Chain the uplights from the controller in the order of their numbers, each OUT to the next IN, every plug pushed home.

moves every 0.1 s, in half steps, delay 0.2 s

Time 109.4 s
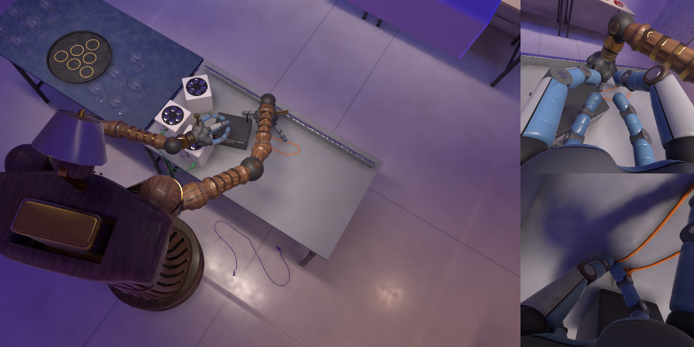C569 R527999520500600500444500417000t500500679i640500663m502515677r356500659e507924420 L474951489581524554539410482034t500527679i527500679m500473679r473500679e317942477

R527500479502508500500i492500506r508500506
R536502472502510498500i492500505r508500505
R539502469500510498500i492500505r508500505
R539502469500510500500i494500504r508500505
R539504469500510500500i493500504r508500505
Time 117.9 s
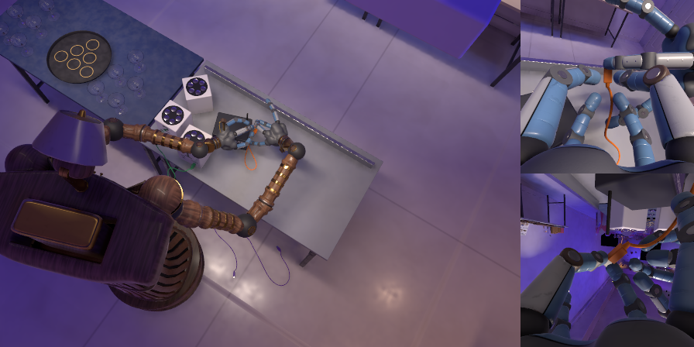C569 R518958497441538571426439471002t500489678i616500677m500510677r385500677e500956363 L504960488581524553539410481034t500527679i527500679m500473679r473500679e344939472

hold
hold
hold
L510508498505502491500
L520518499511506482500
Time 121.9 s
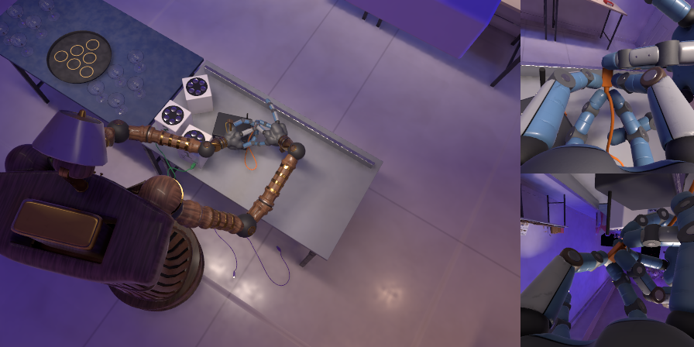C569 R518958497441538571426439471002t500488678i616500677m501510677r385500677e500956363 L513967492584520551536410477015t500521677i521498677m500486674r488500673e351938469

Rt500511493i502500499m499486491r497500499
Rt500502497i514500493m499496496r486500493
Rt500493500i521500487m499507501r479500487
Rt500490501i525500483m499511502r476500484
Rt500490501i516500489m499512503r482500487
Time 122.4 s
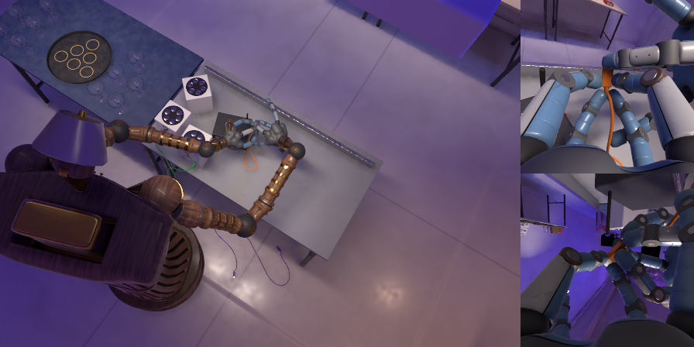C569 R518958497441538571426439471006t500486677i628500671m501512676r373500671e500956363 L513967492584520551536410477015t500521677i521498677m500486674r488500673e351939469

Rt500495501i510500492m500507502r489500491 Lt500495498i493502497m500500501r499500501
Ri504500496r495500496
Rt500501500
R501496494 Li492503497m500502499
R508490485
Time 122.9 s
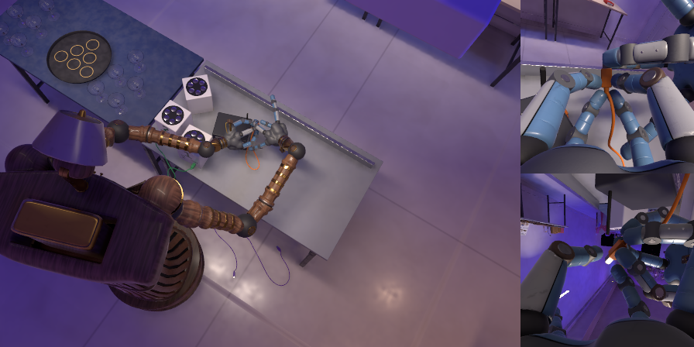C569 R518958497441538571426439471025t500478679i645500658m500522679r354500657e500956363 L512967492584520551536410477016t500520677i520497677m500485675r486500675e351939469

R514486477
R516484473
R516484473
R514486477
R508490485 L498498498
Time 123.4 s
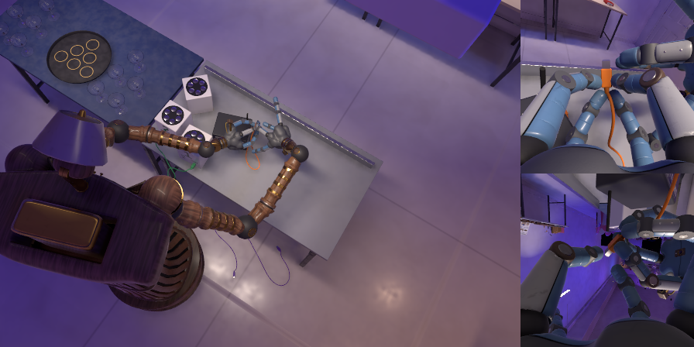C569 R522955491441538571426439471024t500478679i646500657m500522679r354500657e501955361 L513967492584520551536410477016t500520678i520497678m499485675r486500675e351939469

hold
R498498498
R498498498
hold
R505494491500500498500 L498504490496498503500
R517488481501500496500 L500518474491496510500
R528490485501494484500 L499534456485494519500
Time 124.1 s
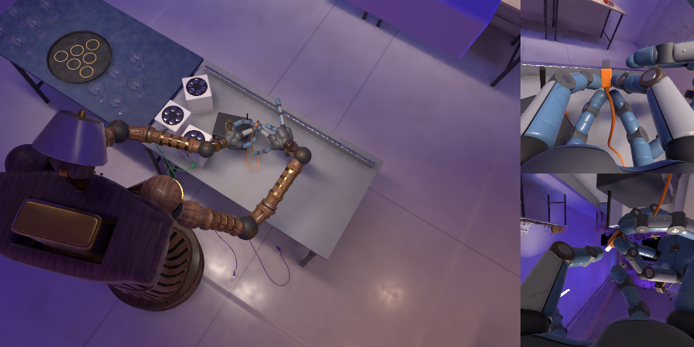C569 R524954489441538571426439471024t500478679i646500657m500522679r354500657e502955360 L513968492584521551536410477016t500520678i520497678m499485675r486500675e351939469

R536502506502482465500e550450518 L496548440480492528500
R532512531502474453500e559438535 L491556433477488530500t500494498i492503496m501503499r502500499
R518518548504470449500e551440548 L481560434475486533500
R493514558504468451500e538450555 L468560441475486535500t500493497i490504495m501504498r504500498
R466504563502468453500e529456554 L455558451475484535500t500491496i488504494m501506497r506500497
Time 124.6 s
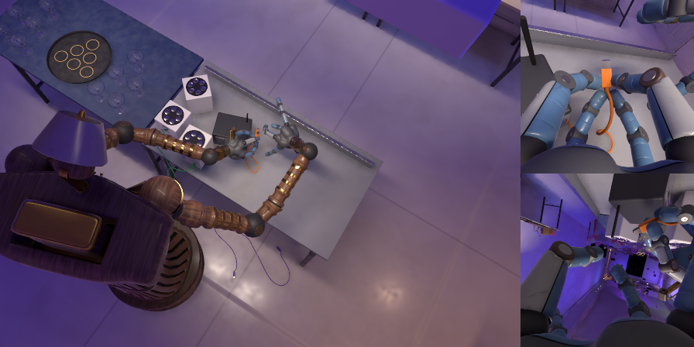C569 R532956492443552564418462458024t500478679i646500657m500522679r354500657e513943366 L512981477573546551555417497015t500520678i520496678m499485675r486500675e360936465

R442498563501470457500 L443556465476482537500t500491495i487504493m501507496r507500497
R425490561500472464500 L430552483476482538500
R415490559499474470500 L422548497478480538500
R408494558500476474500e505478554 L419544503478478540500
R408510554500478478500e501484553 L422540505480478540500
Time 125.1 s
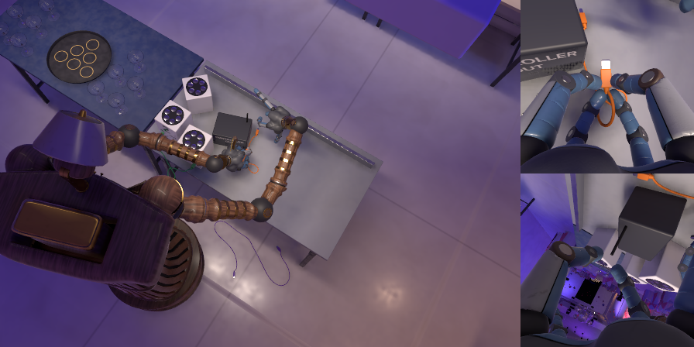C569 R519958508451572549426495433024t500478679i646500657m500522679r354500657e517934381 L496999467545577546577441524014t500519678i520496678m500486675r487500674e364936462

R417526548501478480500e493492552 L428536504484478537500
R432546540499482484500e486504547 L443530512487482531500
R452566530500486488500e482514536 L466518524491488522500
R478578516501490492500e479522520 L485508533496492513500t500493497i489504495m500505498r503500499
R504580501e481524505 L499500531t500494497i491504496m500503499r502500499
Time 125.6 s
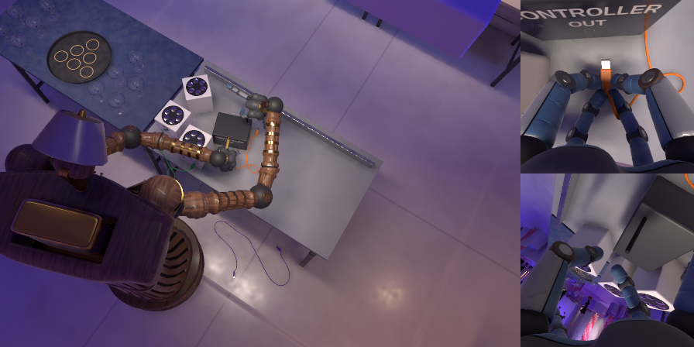C569 R498966521456581539442508419024t500478679i646500657m500522679r354500657e515933393 L477999468511592537585472546014t500519678i520496678m500486675r487500674e367936460

R513568494 L502498522r501500499
R509550494502500498500 Lr502500499
R501530496 L498496502
hold
hold
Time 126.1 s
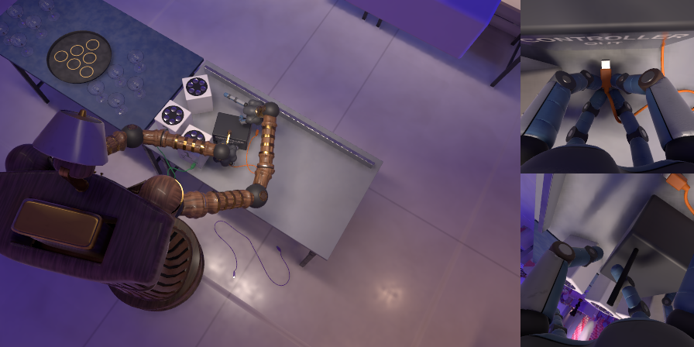C569 R499985522457582538445510417024t500478679i646500657m500522679r354500657e511939392 L477999474506593536584476548015t500520678i520496678m499485675r486500675e369934461

hold
R498498498
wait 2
R498504498 L497498509
R498510498 L499498516500502500500
R498514498 L501498518
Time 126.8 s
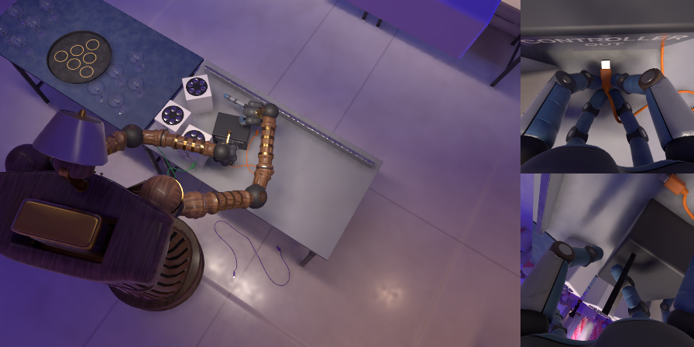C569 R499986522458582538445510417024t500478679i646500657m500522679r354500657e511939392 L477999475506593536584476548015t500520678i520496678m499485676r486500675e369933461

R498514498 L500498514
R496512499500500500500 L500496510
R496516501m502501501 L502496510
Rm504502502 L502498510
R496512503 L501500508
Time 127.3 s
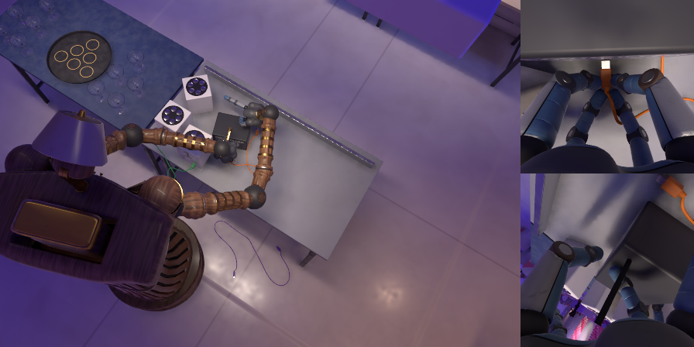C569 R499989521457582538445510417022t500478679i646500657m496520677r354500657e510940392 L477999479506593536585476547015t500520678i520496678m499485676r486500675e369932461

Rm506504504 L499498506
Rm507504504 Lt500493497i490504495m501505497r504500498
Rm508505504 Lt500492496i488504494m501506496r506500497
Rm509506504 L499500504t500491495i487504493m501508495r507500496
Rm510506505 L499500504502500500500m501508496
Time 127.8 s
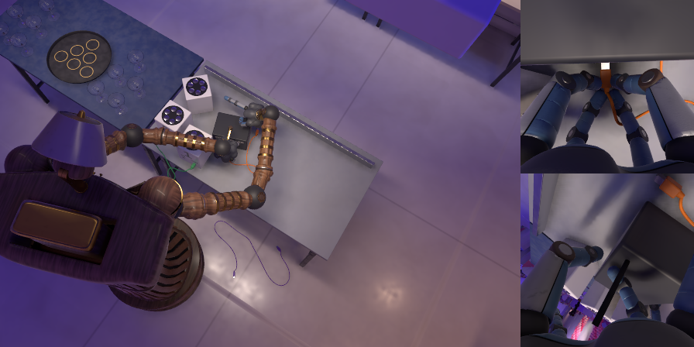C569 R499989521457582538445510417021t500478679i646500657m495519677r354500657e510940392 L478999480507593536585476547014t500519678i519495678m499485675r486500675e369932461

Rm510507505 L496498503506500499500
Rm511507505 L496498501508500497500
Rm512508505 L496500501510500496500
Rm513509505 L496500503510500498500
Rm514509505 L498498502
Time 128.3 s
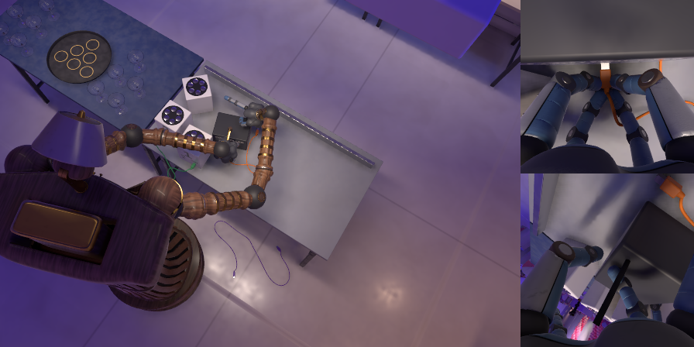C569 R499989521457582538445509417021t500478679i646500657m496519678r354500657e510940393 L478999480508591540585472545014t500519678i519495677m499486675r487500675e369933461

Rm515509505
Rm515510505 L499498504502500500500
Rm516510505
Rm516511505
R494512503m517511505 L499496508
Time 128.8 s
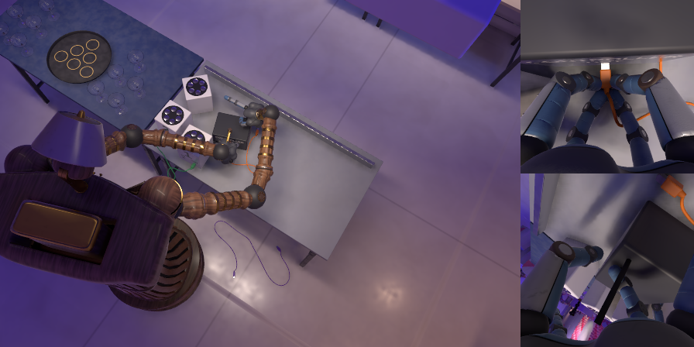C569 R499988521456582538445509417021t500478679i646500657m497520678r354500657e510940393 L478999480508590543585471544013t500519678i519495677m499486675r487500674e369933461

R494510503m517512505 L500496514
Rm517512505 L501496516
Rm517512505 L501496516
Rm516513505 L501496520502498500500
Rm517513505 L499498520
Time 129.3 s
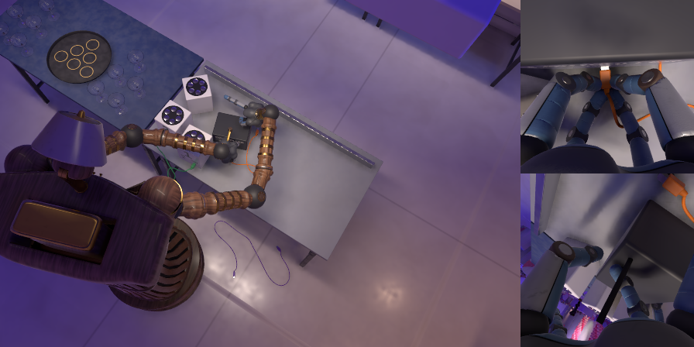C569 R499988522457582538445510417022t500478679i646500657m499520678r354500657e510940393 L478999481508590542585471544013t500518677i518494677m499485675r487500675e369932461

L500498522
Rm517514505 L498496527
L498496525
hold
Rm517515505 L497498517
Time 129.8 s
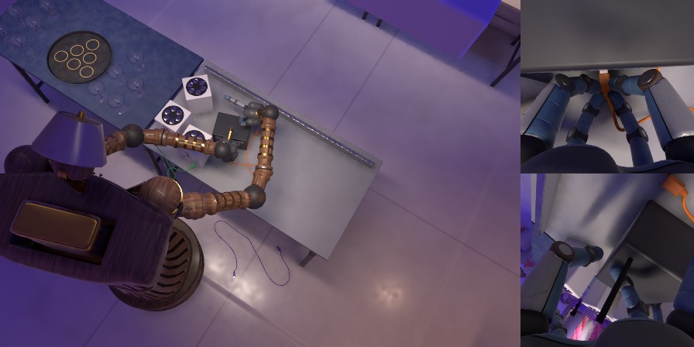C569 R499988521457582539445510417022t500478679i646500657m499520678r354500657e510940393 L479999482508590542585472544012t500516676i516491675m498484676r486499675e370932461

L496498513
Rm518515505 L493498509
Rm518515505 L493498505
Rm518515505 L494498501
Rm518515505 L494498499
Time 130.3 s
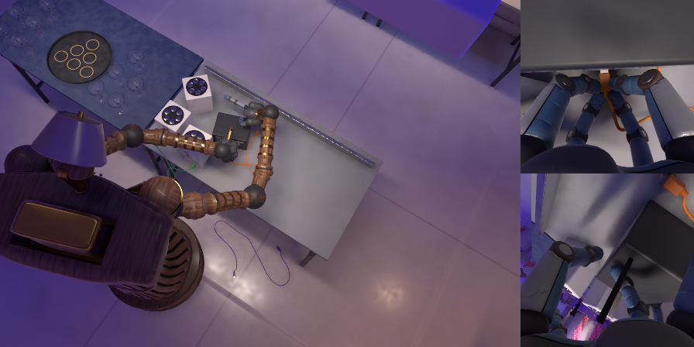C569 R499988522457582538445510417023t500478679i646500657m500521679r354500657e510940393 L478999482508590543585471544013t500517676i516492676m499485676r487500675e369932461

Rm518516505 L494498499
hold
hold
R496512499 L496500499506498499500
R496508499 L493500497512498496500
L493502497513500496500
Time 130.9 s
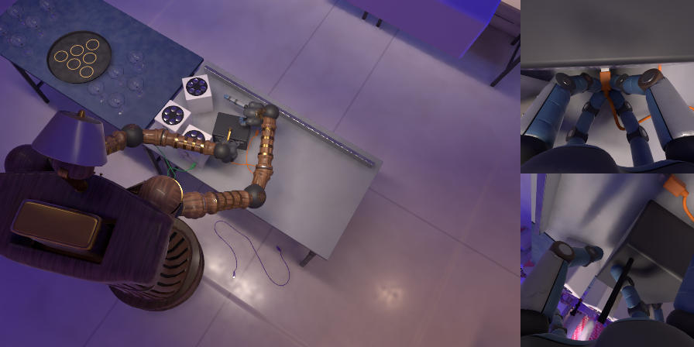C569 R499988522457582538445509417023t500478679i646500657m500521679r354500657e510940393 L478999482508590544585470544013t500518677i517493676m500485676r487501674e369933461

L496500499512500498500
L496500499508498499500
Rm516515505
Rm515515505
hold
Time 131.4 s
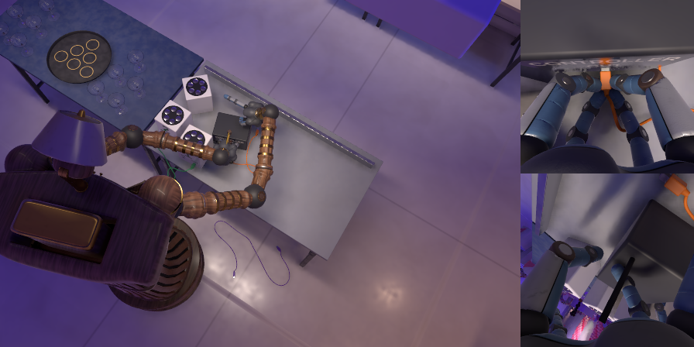C569 R499988522457582538445510417024t500478679i646500657m501522679r354500657e510940393 L478999481510585552584465541013t500518677i517494676m500486676r488501674e369934460

L496498501
R497508496 L497500505
R497506496 L500500510
Rm514516505 L500500514
L499500518
L500500522
Rm513515505 L500500524
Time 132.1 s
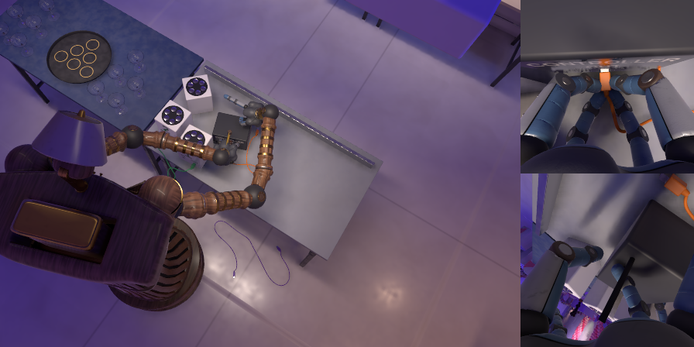C569 R499987522457582539445510417024t500478679i646500657m501522679r354500657e510940392 L479999482510585552584465541012t500517677i517492676m499485676r487501674e369934460

L498498525
Rm512514505 L498498523
L495498517
Rm511514505 L494498513
L493500507
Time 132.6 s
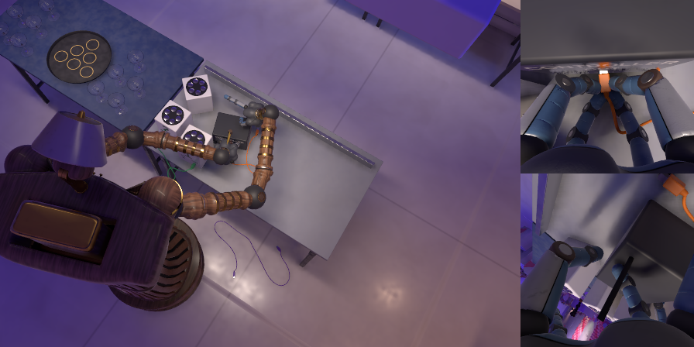C569 R499987522457582539445510417025t500478679i646500657m502523679r354500657e510940392 L479999482510585551584465541012t500516676i516491675m498484676r486500675e370933460

L492500503
L492498499
Rm510512504 L491498497
L493500497
Rm509512504
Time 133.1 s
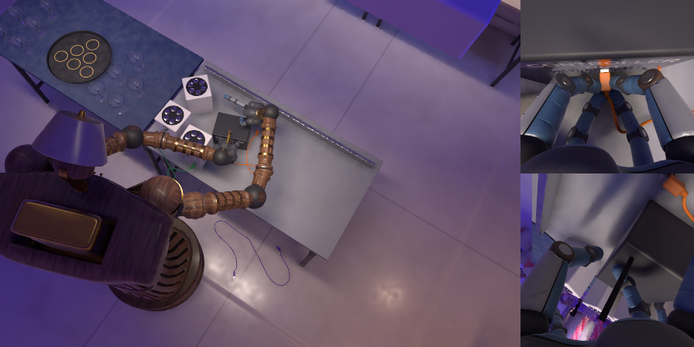C569 R499987522457582538445510417025t500478679i646500657m502523679r354500657e510940393 L478999482510585552584465541013t500518677i517493676m500485676r487501674e369934460

Rm509511504
hold
Rm508510504
L497496505
L498494511
Rm507510504 L498496514
Rm507510504 L497498517
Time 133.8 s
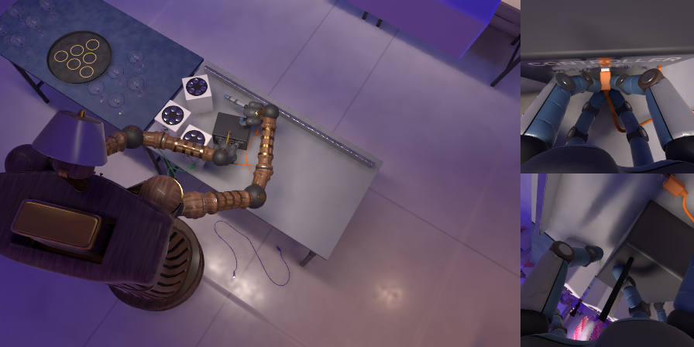C569 R499987522457582538445510417025t500478679i646500657m501523679r354500657e510940393 L478999482510585552584465541012t500518677i517493676m500486676r488501674e369934460

Rm507510504 L495500517
L495502517
Rm507509504 L499504516
hold
L501500516
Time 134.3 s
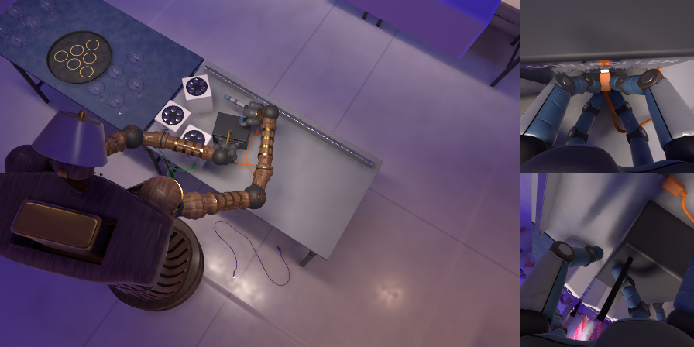C569 R499988522457582539445510417025t500478679i646500657m501523679r354500657e510940392 L478999482510585551584465541012t500517676i516492676m499485676r487500675e369934460

L501498516
L501496516
R496506501 L499494516
Rm506509504 L497494519
hold
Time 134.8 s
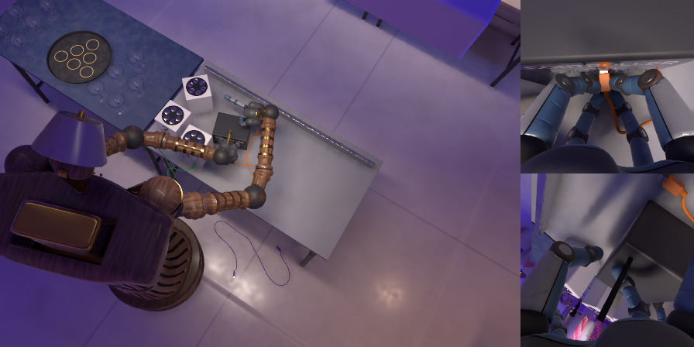C569 R499988522457582538445510417024t500478679i646500657m501522679r354500657e510940393 L479999482510585552584465541012t500517676i516491675m499484676r487500675e370933460

L496498515
L496500515
Rm506508504 L497500517
Rm505508504
hold
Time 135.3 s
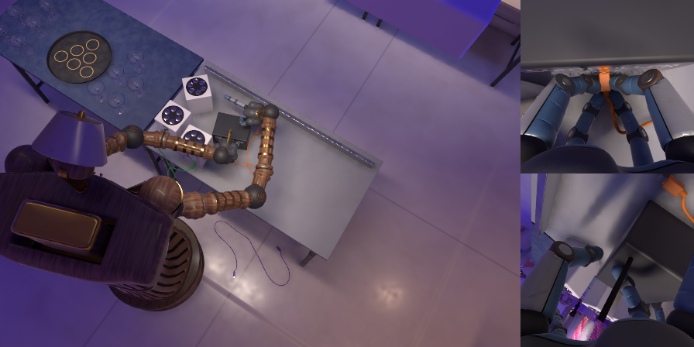C569 R499987522457582538445510417025t500478679i646500657m501523679r354500657e510940393 L479999483510585551584465541012t500517676i516491676m499485676r487500674e369933460

hold
Rm505508503 L496500513
Rm505507503 L495500507
L494500503
L494500499
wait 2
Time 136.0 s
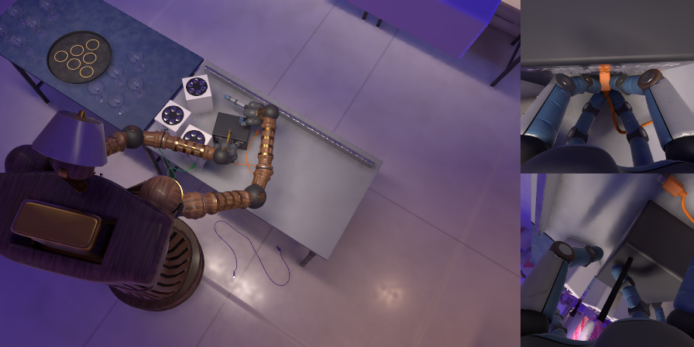C569 R499987522457582538445510417025t500478679i646500657m501523679r354500657e510939393 L479999483510585552584465541012t500517677i517492676m499485676r487501674e369934460

R492490501 L495498505
R488470502m504506503 L497498509
R478446504e513480506
R474428504500500498500m497496498 L495498509t500493497i490507495
R486416500497500494500m496494497 Lt500497498i495507497m501503497r501499499
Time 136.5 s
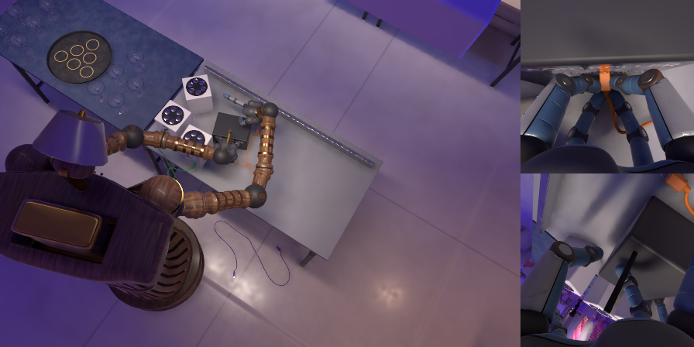C569 R497982522457582538445510417030t500478679i646500657m505528682r354500657e511938393 L479999483510585552584465541012t500517677i517492676m499485676r487501674e369934460

R503410495495498493500m496494497 L495500507t500504501i503507501m501495501r493499503
R529414489492498487500 L495500505t500509502i509507503m501489503r487499504
R550426482489498482500e537426514 L496500503t500509502i510508503m501488503r486500504
R569446476486498476500e537422512 L497498496t500507502i510505503m500491503r491500503
R584466472483498472500e530428511 L495494495t500505501i510506503m500497501
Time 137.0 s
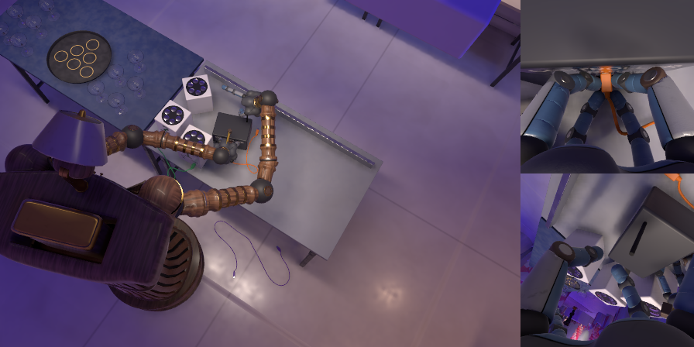C569 R502960520467588533447511416024t500478679i646500657m500522679r354500657e519923396 L478999483510585552584465542028t500524678i521496677m500476678r477500678e369934460

R589490473481498471500 L495480495t500503501i510507503
R591508475481498469500 L495462493t500499500
R585524476480498467500 L494446489501504496500i507505502
R581532476480498467500 L494436487502508489500
R573540478481498471500e502472522 L496426490505514481500i503502501
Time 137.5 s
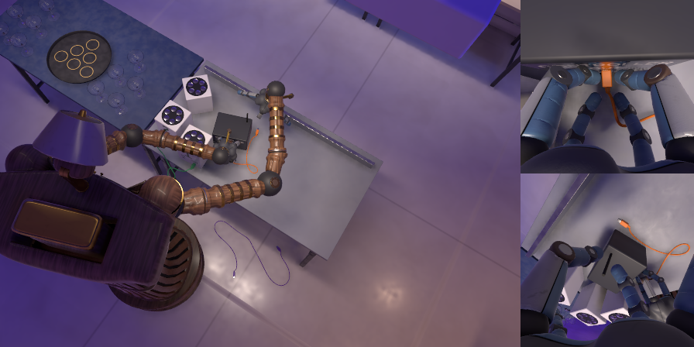C569 R528959514493598517451512413024t500478679i646500657m500522679r354500657e525908399 L478999481512584552584463541034t500527679i530502680m500473679r473500679e367933463

R566548481483498472500 L500418498508520472500i497498499r501500499
R554560483486500476500 L501416506511524468500i495497499
R540570483488500480500 L504418513514524465500i495497499
R526580486491498485500 L508422523516524463500
R514584489494498491500 L511426529518524462500
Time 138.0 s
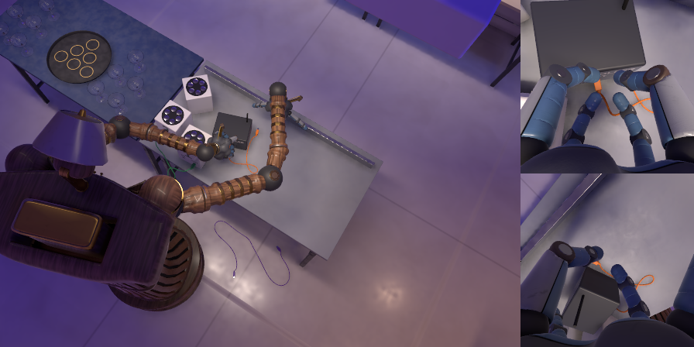C569 R546974509515599503455509411024t500478679i646500657m500522679r354500657e524906402 L480982482542572555577440521034t500527679i528501679m500473679r474500679e350933474

R507584491497500494500 L508426525520524462500
R501580492499500494500e483532509 L507424519520522460500
R497572492 L504426513520520462500
R495562495 L504430512520518464500
R493550495 L503442508517514471500
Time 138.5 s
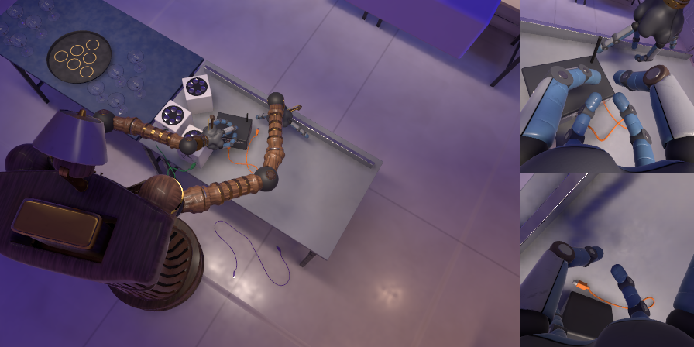C569 R550996507521598499456509411024t500478679i646500657m500522679r354500657e521914404 L483961489573542554554416494034t500527679i527500679m500473679r474500679e332934479

R495536497 L501458506513510480500
R498518498 L500478500508506488500
R498504498
hold
hold
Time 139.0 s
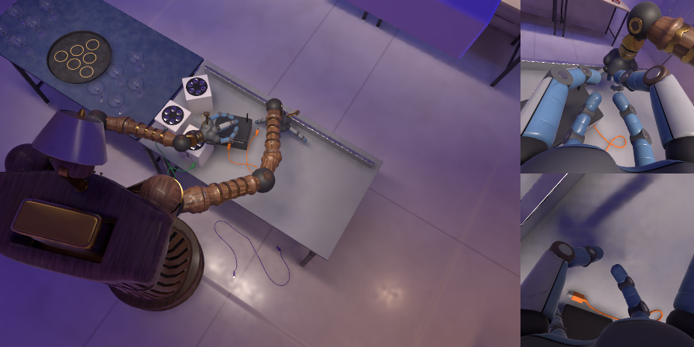C569 R549999506521598500456509411024t500478679i646500657m500522679r354500657e518919404 L485952490582525551539410481034t500527679i527500679m500473679r474500679e326937479

hold
hold
R489506484
R480516467
R477522461
R480526465
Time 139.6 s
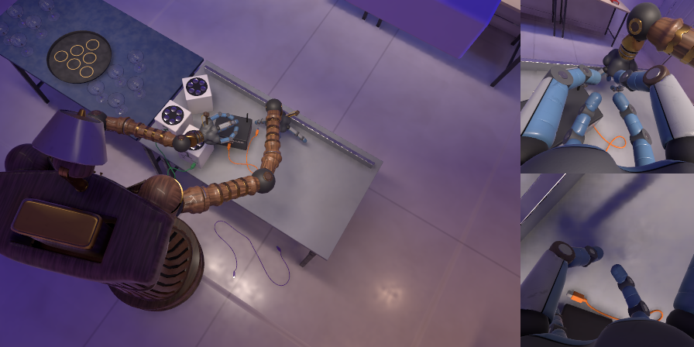C569 R548999504521598500456509411024t500478679i646500657m500522679r354500657e519921400 L485952490582525551539410481034t500527679i527500679m500473679r474500679e326937479

R486528478498500500500
R494528489
R499524494
R508518488
R515508483
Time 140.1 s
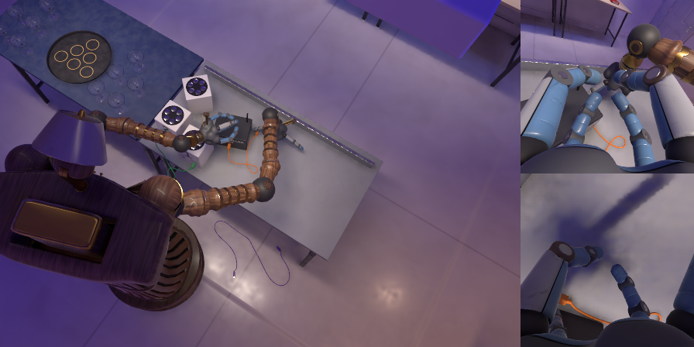C569 R545999498521598499456509411024t500478679i646500657m500522679r354500657e518925396 L485952490582525551539410481034t500527679i527500679m500473679r474500679e325937479

R519500479e507494493
R521496478
R523494478
R523496478
R523498478
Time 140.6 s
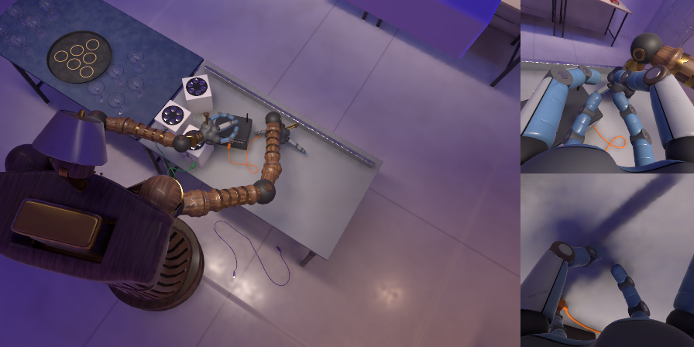C569 R551999493521598499456509411024t500478679i646500657m500522679r354500657e520925392 L485952490582525551539410481034t500527679i527500679m500473679r474500679e326937479

R521498478
R521496478
R521496478
R523498478
R523498478
